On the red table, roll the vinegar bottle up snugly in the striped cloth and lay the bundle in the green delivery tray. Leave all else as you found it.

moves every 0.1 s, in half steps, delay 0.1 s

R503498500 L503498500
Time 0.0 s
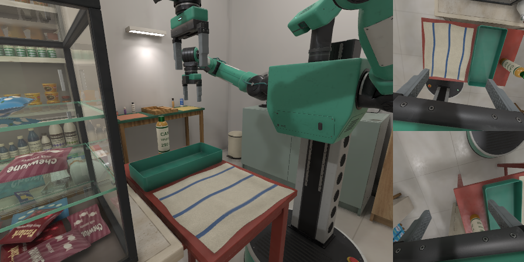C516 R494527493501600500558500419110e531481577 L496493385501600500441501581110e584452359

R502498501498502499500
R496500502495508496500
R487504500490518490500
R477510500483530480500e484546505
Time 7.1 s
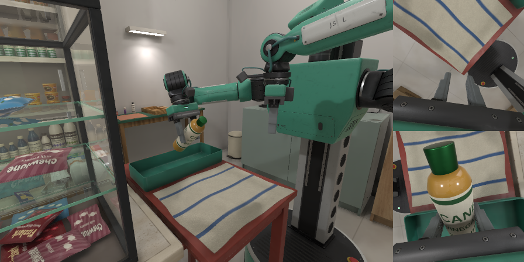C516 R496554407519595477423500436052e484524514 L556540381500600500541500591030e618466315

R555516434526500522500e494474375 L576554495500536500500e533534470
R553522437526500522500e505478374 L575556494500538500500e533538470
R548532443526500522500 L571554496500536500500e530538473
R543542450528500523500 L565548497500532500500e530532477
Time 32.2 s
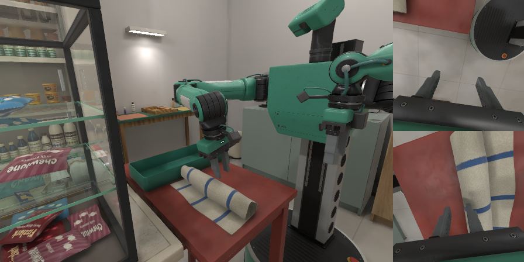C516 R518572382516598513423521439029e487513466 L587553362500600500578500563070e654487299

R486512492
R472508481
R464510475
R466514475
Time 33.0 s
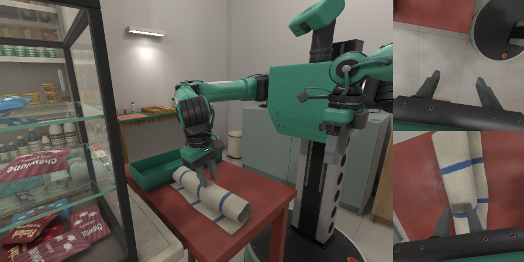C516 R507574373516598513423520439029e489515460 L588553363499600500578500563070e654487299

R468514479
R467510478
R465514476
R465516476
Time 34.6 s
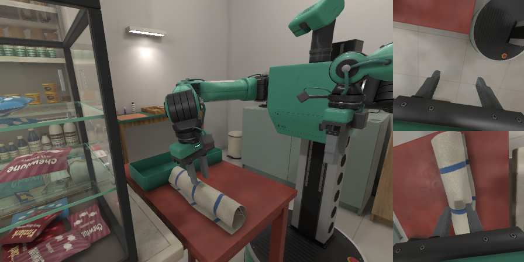C516 R503569370516598513423520439029e490513456 L587553363499600500578500563070e655487299

R514498511
hold
hold
hold
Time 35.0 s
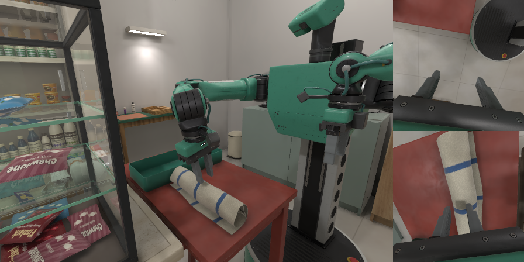C516 R505569372516598513423521439029e489513458 L587553362500600500578500563070e655487299

hold
hold
hold
hold
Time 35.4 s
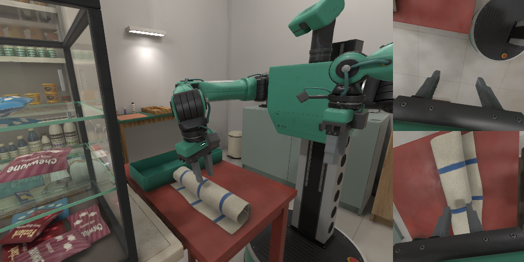C516 R505569372516598513423521439029e489513458 L587553362500600500578500563070e654487299

hold
hold
hold
hold
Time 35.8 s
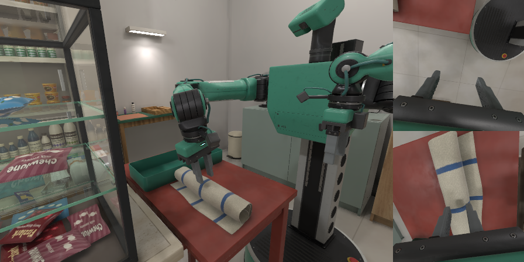C516 R505569372516598513423521439029e489513458 L587553362500600500578500563070e654487299

hold
R524498521
R547500541e488498529
R544510538e490502527
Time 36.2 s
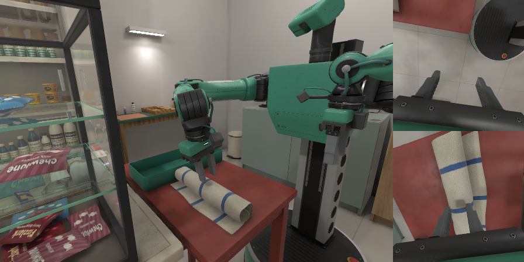C516 R509569374516598513423521439029e489513459 L587553362500600500578500563070e654487299

R528520526e495510514
R515526514
R503522502
R487512490
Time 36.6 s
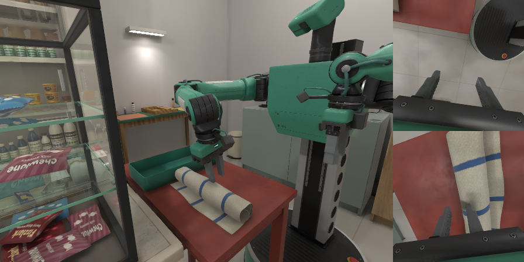C516 R514573379516598513423520439028e487514464 L587553363500600500578500563070e654486299

R472510481
R465512476
R465514476
R467516478
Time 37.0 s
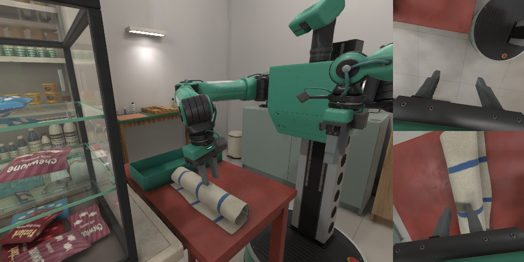C516 R508573374516598513423520439029e488514461 L587553362499600500578500563070e654486299

R468518479
R468520479
R468522479
R468512479
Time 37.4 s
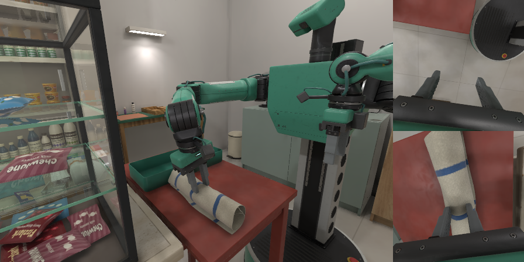C516 R501575368516598513423521439030e491515455 L587553362500600500578500563070e654486299

R468512479
R468514479
R467516480
R470518480
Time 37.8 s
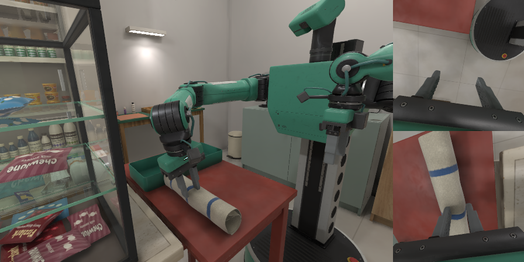C516 R494575363517598514424522439029e494516449 L587553362499600500578500563070e654486299

R472518481
R470520483
R472520484
R482512491
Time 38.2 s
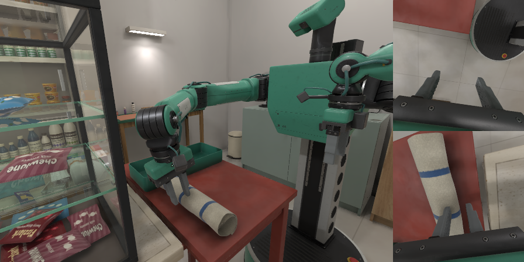C516 R488576357517598514423522439029e498516442 L587553362499600500578500563070e654486299

R492498497
R496486499
R497478500499500502540
R508466506498500503540
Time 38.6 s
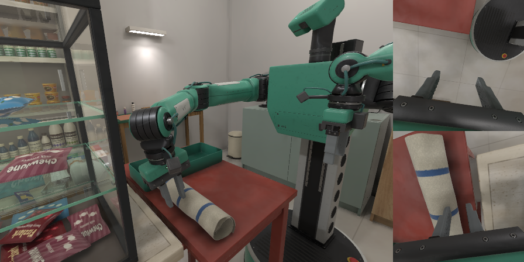C516 R486575356516598514423521439029e499516440 L587553363500600500578500563070e654486299

R522460517495500504540
R533468530491500508531
R538484536492500511500
R531492528494500508500
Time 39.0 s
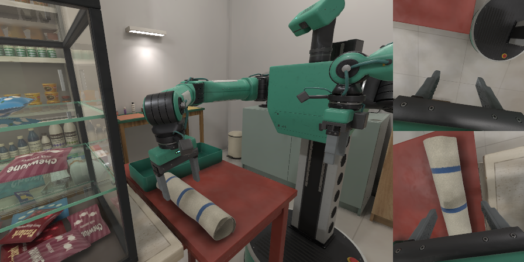C516 R491569360511599509423514438085e495512447 L587553363499600500578500563070e654486299

R521494516496500505500
R510498507
R504498505
hold
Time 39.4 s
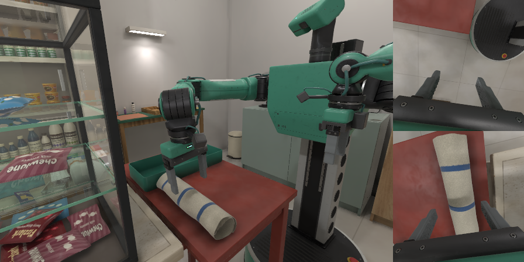C516 R495568363508599507422510438085e492511453 L587553362499600500578500563070e654486299

R500498503
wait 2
R499508502499500502500
R497518500498500503500
R497532500492500507500
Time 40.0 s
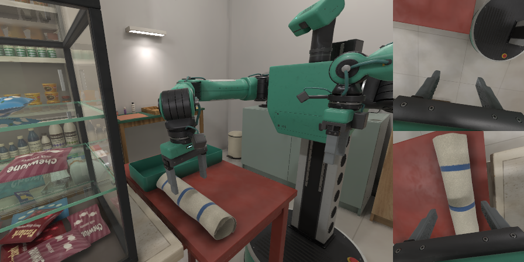C516 R495569363508599507422510438085e491511453 L587553362499600500578500563070e654486299

R500540500490500510500
R500534503493500510500
R500526503495500506497
R500528503498500503497
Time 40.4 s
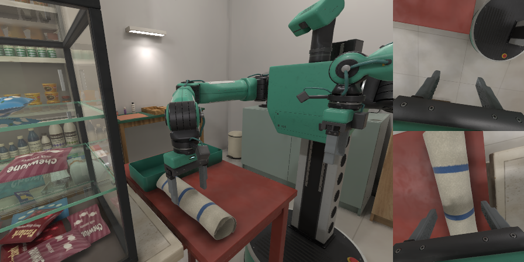C516 R494577363502600501422502438085e490514456 L587553363500600500578500563070e654486299

R500534503
R500530503
R502522501499500502467
hold
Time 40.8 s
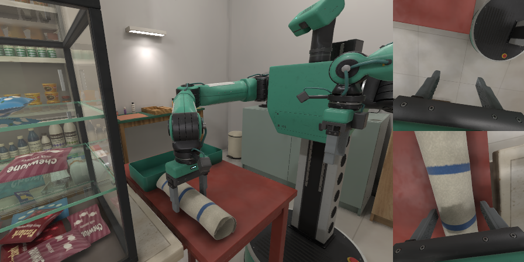C516 R494584363500600501422501438082e490518456 L587553362500600500578500563070e654486299

R500498503500500500500
hold
hold
R500496503500500500492
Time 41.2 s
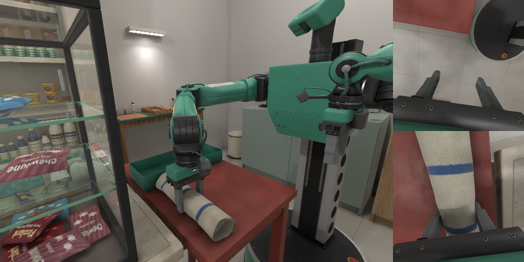C516 R494585363500600500422500438055e491518456 L587553362500600500578500563070e654486299

hold
hold
R500494503
hold
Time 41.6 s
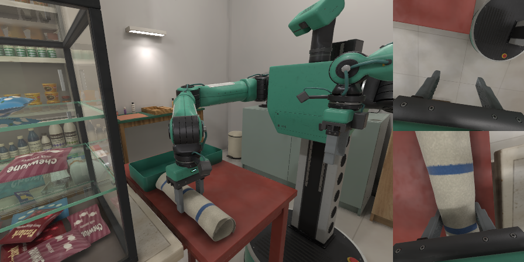C516 R494585363500600501422500438055e491518456 L587553362500600500578500563070e654486299

hold
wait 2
R500480503
R500462503498502499500
R500442507498512499500
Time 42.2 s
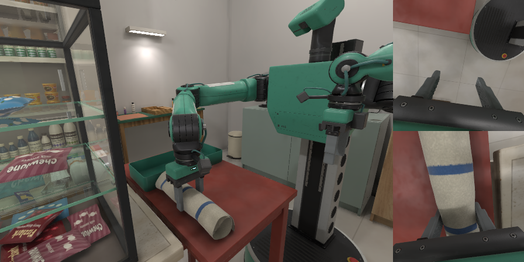C516 R494583363500600500422500438055e490518456 L587553362500600500578500563070e654486299

R499428514500524500500
R497426520500532500500e494462515
R496436525500536500500e493466520
R494450531500536500500e492470524
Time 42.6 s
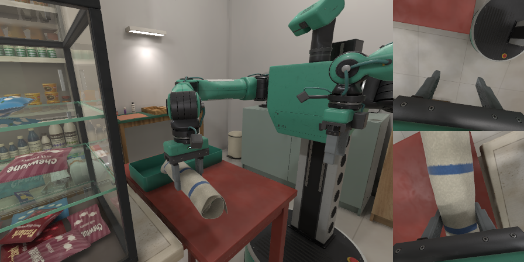C516 R494569366500600500411500454055e489511459 L587553362500600500578500563070e654486299

R493462540500538500500e489482532
R492474547500536500500e487488540
R489482554500536500500
R488490559501536498500
